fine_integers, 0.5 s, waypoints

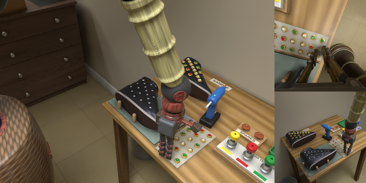R 562 -186 24, 0 0 -100, -87 -49 0, 19. Camera 226 -577 694, 38 68 -63, 88 -48 0
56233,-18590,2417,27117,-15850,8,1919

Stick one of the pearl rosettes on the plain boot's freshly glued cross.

57126,-14929,10693,26993,-15949,423,1467
